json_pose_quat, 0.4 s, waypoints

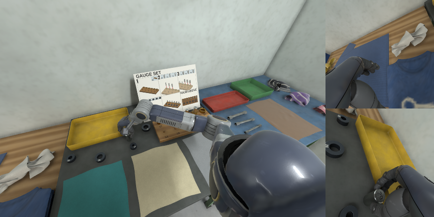R 549 -124 49, 0 0 -100, 85 53 0, 25, tips 15 27 125, 23 67 125, 7 66 126, -10 41 66, -22 39 60. L 372 442 222, 0 0 -100, -98 -21 0, 96, tips 15 12 123, 21 -106 124, 4 -106 125, -13 -107 122, -28 -104 102. Base. Head -34 41. Camera 103 -46 600, 62 -42 -66, -56 -83 0
{"right": {"position": [0.549, -0.124, 0.049], "rotation": [0.001, 0.487, 0.874, 0.002], "gripper": 0.025, "thumb": [0.015, 0.027, 0.125], "index": [0.023, 0.067, 0.125], "middle": [0.007, 0.066, 0.126], "ring": [-0.010, 0.041, 0.066], "little": [-0.022, 0.039, 0.060]}, "left": {"position": [0.372, 0.442, 0.222], "rotation": [0.001, 0.777, -0.630, 0.000], "gripper": 0.096, "thumb": [0.015, 0.012, 0.123], "index": [0.021, -0.106, 0.124], "middle": [0.004, -0.106, 0.125], "ring": [-0.013, -0.107, 0.122], "little": [-0.028, -0.104, 0.102]}, "base": [0.000, 0.000, 0.000], "head": [-0.597, 0.723]}

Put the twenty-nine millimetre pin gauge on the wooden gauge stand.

{"right": {"gripper": 0.006, "thumb": [0.017, 0.053, 0.116], "index": [0.023, 0.056, 0.121], "middle": [0.006, 0.056, 0.121], "ring": [-0.010, 0.041, 0.061], "little": [-0.020, 0.039, 0.055]}}
